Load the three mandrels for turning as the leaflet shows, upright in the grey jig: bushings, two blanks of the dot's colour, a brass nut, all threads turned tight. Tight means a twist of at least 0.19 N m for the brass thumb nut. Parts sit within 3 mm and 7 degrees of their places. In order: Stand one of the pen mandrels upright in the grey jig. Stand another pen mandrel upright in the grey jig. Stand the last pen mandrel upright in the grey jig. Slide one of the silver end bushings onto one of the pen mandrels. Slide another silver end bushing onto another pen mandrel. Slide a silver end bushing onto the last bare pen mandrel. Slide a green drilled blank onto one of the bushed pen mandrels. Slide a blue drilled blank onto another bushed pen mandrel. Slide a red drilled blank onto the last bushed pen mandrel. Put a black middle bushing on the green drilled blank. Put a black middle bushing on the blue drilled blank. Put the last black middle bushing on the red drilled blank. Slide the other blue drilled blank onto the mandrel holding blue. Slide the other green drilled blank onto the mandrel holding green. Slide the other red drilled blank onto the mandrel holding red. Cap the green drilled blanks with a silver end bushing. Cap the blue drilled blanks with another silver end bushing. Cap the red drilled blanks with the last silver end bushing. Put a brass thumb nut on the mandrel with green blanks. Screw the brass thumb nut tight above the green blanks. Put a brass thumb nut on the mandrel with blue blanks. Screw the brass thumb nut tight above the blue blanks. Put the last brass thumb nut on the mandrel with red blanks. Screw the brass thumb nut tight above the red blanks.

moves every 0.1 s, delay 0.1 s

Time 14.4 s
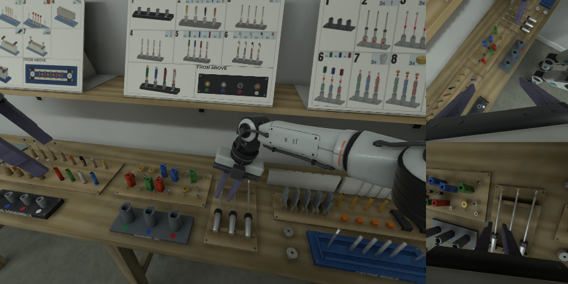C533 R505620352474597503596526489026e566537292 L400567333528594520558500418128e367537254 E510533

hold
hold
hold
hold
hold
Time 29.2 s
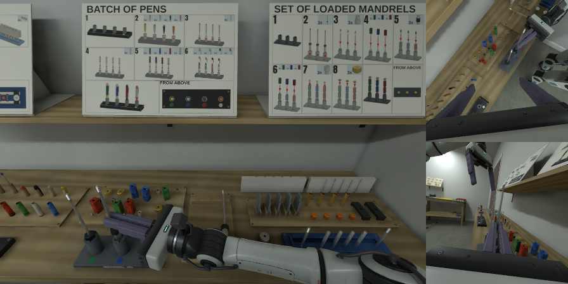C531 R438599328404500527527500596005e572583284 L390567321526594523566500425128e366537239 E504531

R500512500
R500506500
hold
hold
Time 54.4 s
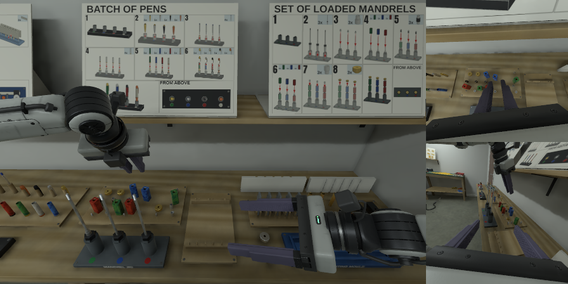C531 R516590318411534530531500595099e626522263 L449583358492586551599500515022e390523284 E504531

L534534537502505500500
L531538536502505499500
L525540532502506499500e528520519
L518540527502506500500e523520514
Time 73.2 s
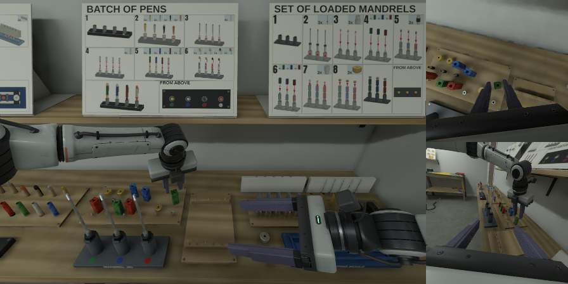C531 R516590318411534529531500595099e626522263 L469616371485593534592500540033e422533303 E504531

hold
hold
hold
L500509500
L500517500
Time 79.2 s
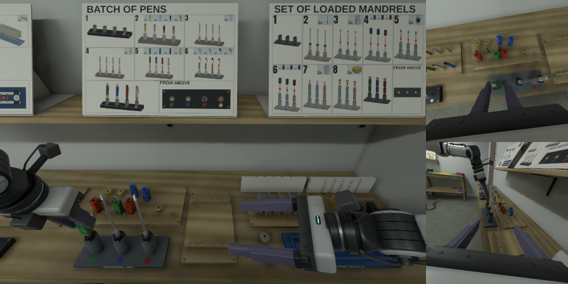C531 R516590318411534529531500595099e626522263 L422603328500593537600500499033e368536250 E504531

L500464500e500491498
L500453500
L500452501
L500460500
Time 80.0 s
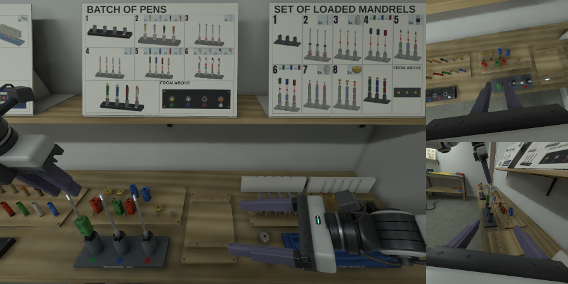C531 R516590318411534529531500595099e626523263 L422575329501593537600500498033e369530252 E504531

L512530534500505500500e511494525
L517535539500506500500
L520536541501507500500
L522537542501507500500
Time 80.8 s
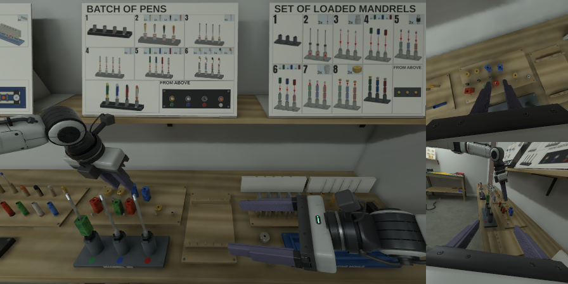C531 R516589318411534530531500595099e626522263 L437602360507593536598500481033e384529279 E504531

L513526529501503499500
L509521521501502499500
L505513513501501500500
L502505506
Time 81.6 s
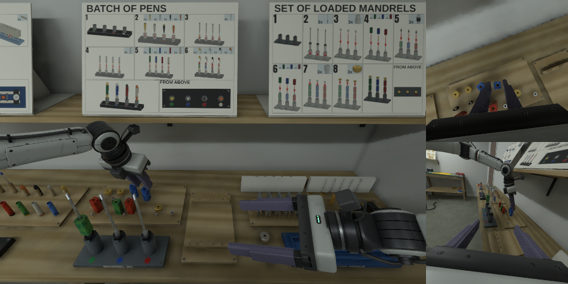C531 R516589318411534529531500595099e626522263 L443615374509593536597500476033e395535290 E504531

L499509500500501500500
L499517500
L500520500
L501516500500500500478
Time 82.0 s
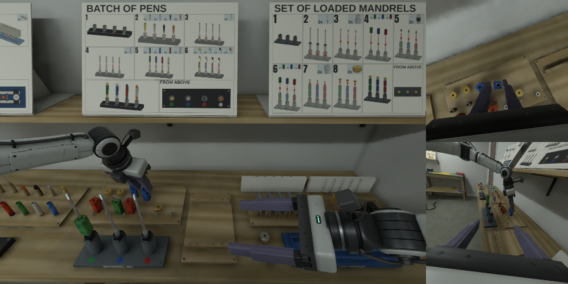C531 R516589318411534529531500595099e626522263 L443619374509593536597500476033e395537290 E504531

L500509500
hold
hold
hold
hold
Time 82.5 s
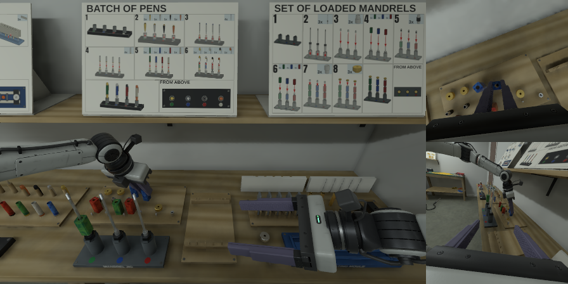C531 R516589318411534529531500595099e626522263 L443623374509593536597500476021e396539291 E504531

L500489499
L500477496500499500500e495488496
L500469487500498500500e490482491
L500466476500497500500e484482485
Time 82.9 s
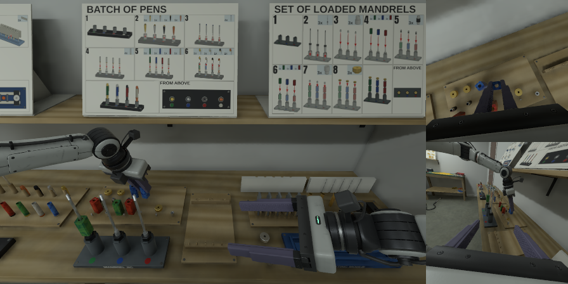C531 R516590318411534529531500595099e626523263 L443617373509593537597500477021e395537290 E504531

L499462469500496500500e481484481
L498458467500496500500e481483479
L498457467499496500500e484481479
L498456467499495500500
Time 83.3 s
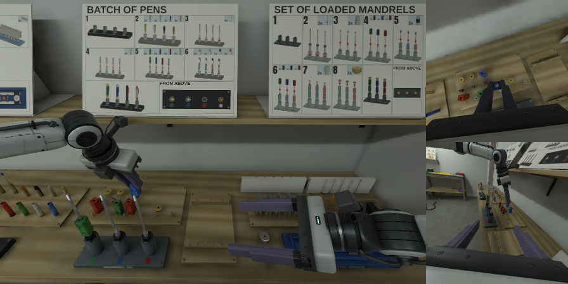C531 R516590318411534529531500595099e626523263 L442600360507592538598500482021e387529282 E504531

L498455468499495500500
L498455468499495500500
L498456467498495500500
L498458467499494500500
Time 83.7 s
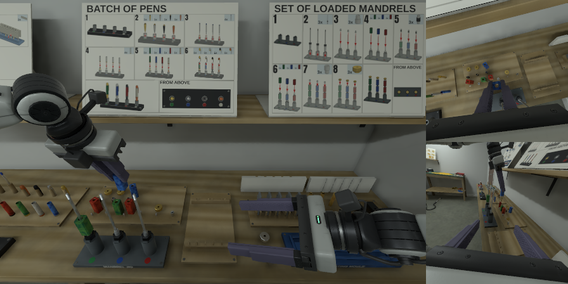C531 R516589318411534529531500595099e626522263 L441580346504592538599500490021e381523273 E504531

L498464467499495500500
L499472468499496500500e495490487
L499484473499496500500e496492489
L499495479499497500500
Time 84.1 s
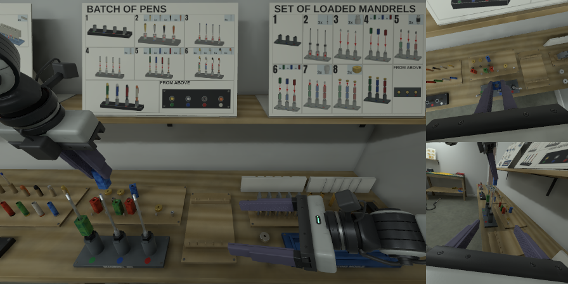C531 R516590318411534529531500595099e626522263 L441566332501592538600500497021e378519267 E504531

L500500488499498500500
hold
hold
hold
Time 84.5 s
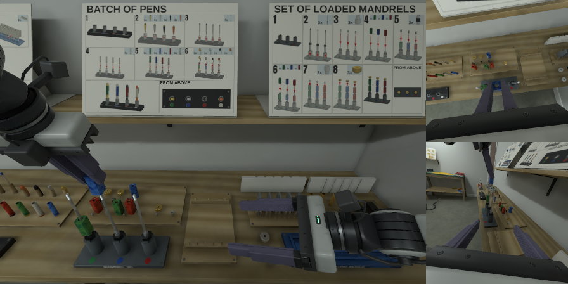C531 R516590318411534529531500595099e626522263 L441566328500593538600500499021e377518265 E504531

hold
L500505500
L500510500
L500515500
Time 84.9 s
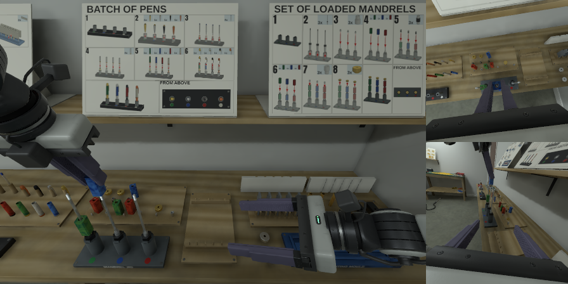C531 R516590318411534529531500595099e626522263 L441567328500593537600500499021e377518265 E504531

L500521500
L500532500
L500542500
L500546500
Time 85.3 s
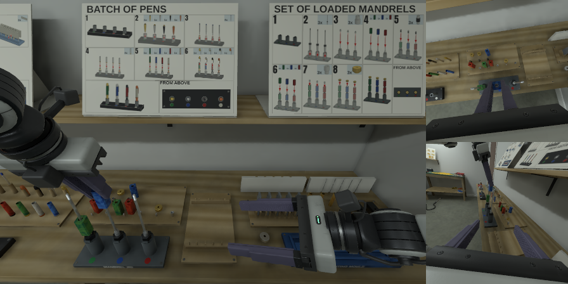C531 R516590318411534529531500595099e626522263 L441579328500593537600500500021e376522265 E504531

L500545500e498512501
L500538500e499508501
L500530500
L500522499
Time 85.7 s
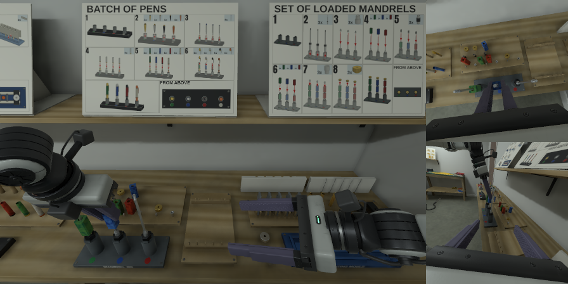C531 R516590318411534529531500595099e626522263 L441597328500593537600500499021e375527266 E504531

L500515499
L500507500
hold
hold
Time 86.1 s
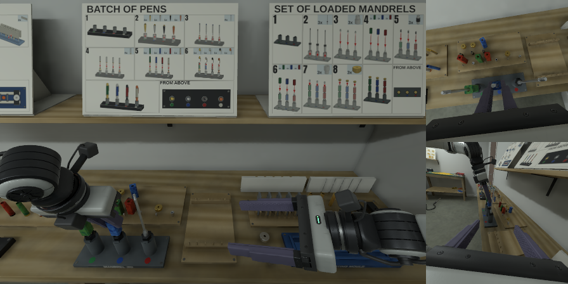C531 R516590318411534529531500595099e626522263 L441602328500593538600500499021e375530266 E504531

hold
hold
L500501500500500500512
hold
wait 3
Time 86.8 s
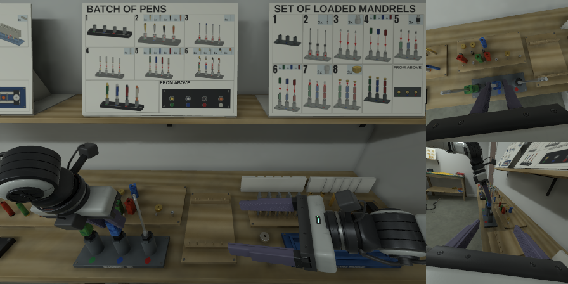C531 R516590318411534529531500595099e626522263 L441602328500593538600500499033e375530266 E504531

hold
L500492500
L500478500
L500464500
L500453500
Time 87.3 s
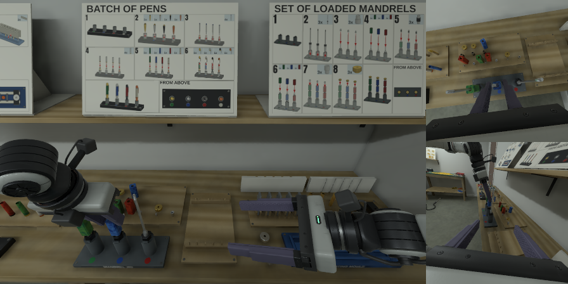C531 R516590318411534529531500595099e626522263 L441598328500593538600500499033e375529266 E504531

L500452500
L500459500e503484499
L499471503
L499485507
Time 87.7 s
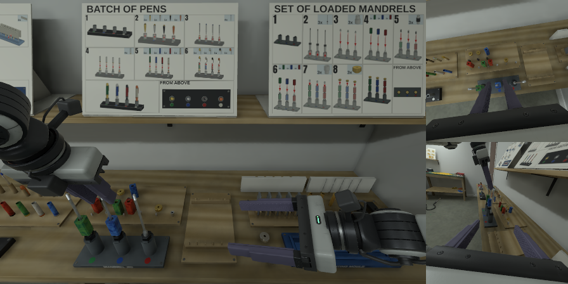C531 R516590318411534529531500595099e625522263 L441579327501593538600500499033e376523264 E504531

L496501516500502500500
L490516526500504500500
L482529532500507500500
L475536532500509500500
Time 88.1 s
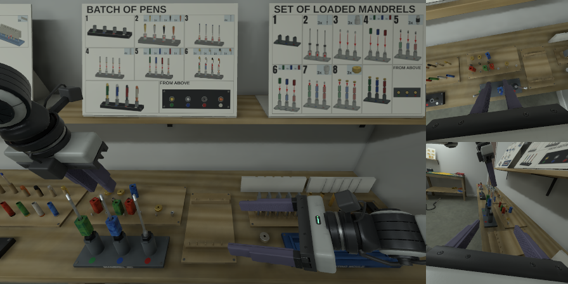C531 R516590318411534529531500595099e625523263 L439578334502593537600500496033e376523266 E504531

L469539530500510500500
L465539528501511500500
L462539526501511500500
L461538525501511500500e497509496
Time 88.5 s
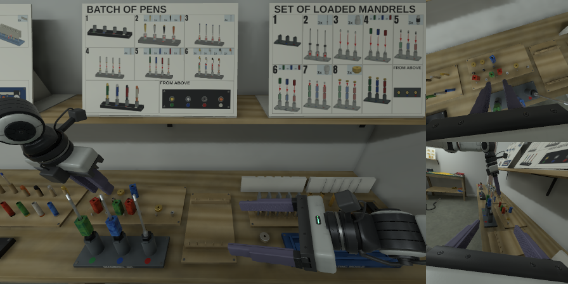C531 R516590318411534530531500595099e626522263 L428592346506593536599500484033e374530265 E504531

L462535523501511500500
L466530522501509501500
L474526518501507501500
L482521513501506500500
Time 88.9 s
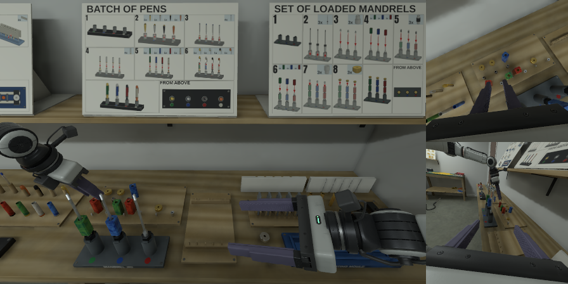C531 R516590318411534530531500595099e626522263 L410609358513593534594499466033e374534265 E504531

L490514508501504500500
L496506503
hold
hold
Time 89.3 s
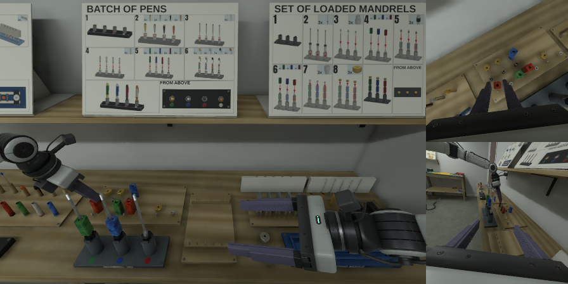C531 R516590318411534529531500595099e626522263 L405616362515593534592500460033e376536268 E504531

hold
hold
L500509500500501500500
L500517500
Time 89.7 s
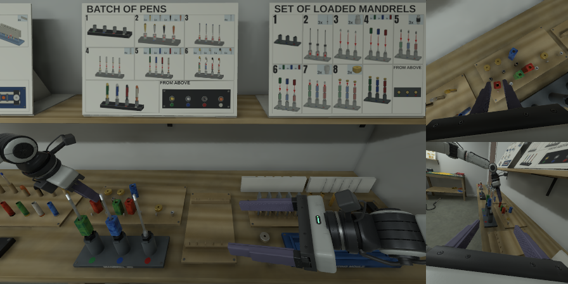C531 R516590318411534529531500595099e626522263 L405615361515593535592500461033e375536267 E504531

L500519500
L501516500500500500478
L501509500
L500503500
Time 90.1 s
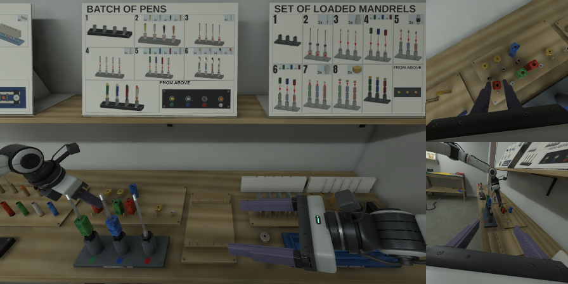C531 R516590318411534529531500595099e626522263 L405623361515593534591500460033e376538269 E504531

hold
hold
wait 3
L501490500
L504479498500498500500
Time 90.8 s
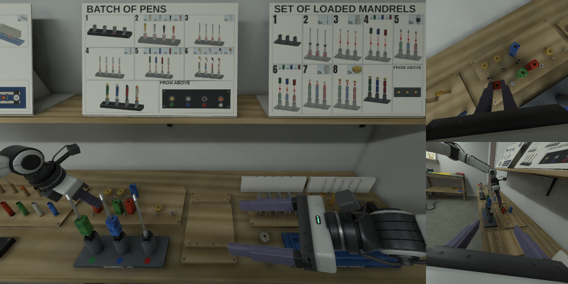C531 R516590318411534529531500595099e626522263 L405623361515593534591500460021e376539269 E504531

L513472493500495500500
L522469488500493500500e497486493
L529466483500492500500
L533463480499491500500
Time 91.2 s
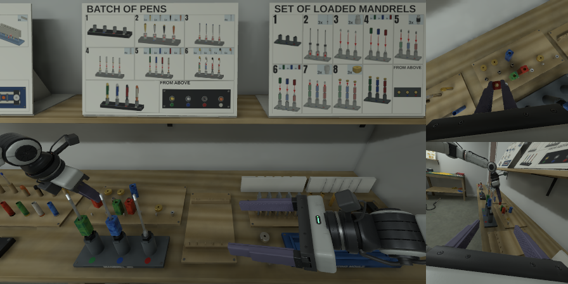C531 R516590318411534529531500595099e626522263 L411612359513593536594500466021e375535266 E504531

L533461479499491500500
L533460480499491500500
L533461480499492500500
L533461480499492499500
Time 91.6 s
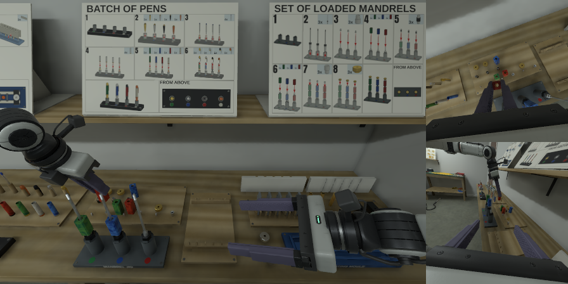C531 R516589318411534529531500595099e625522263 L423598351508593537597501477021e375530265 E504531

L534461479499492499500
L534462478500493500500e513477512
L536464478500494500500
L537466478499494500500
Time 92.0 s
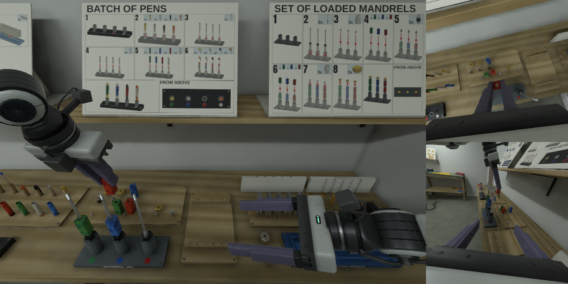C531 R516589318411534529531500595099e626522263 L437580342504593538599500490021e378522269 E504531

L536473478499496499500
L533480480500497499500
L526490483500498500500
L518497487499499500500e511488506
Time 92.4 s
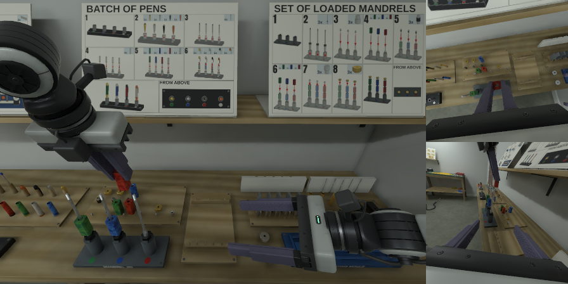C531 R516590318411534529531500595099e625522263 L453567332501593538600500498021e386513275 E504531

L509500493
hold
hold
hold
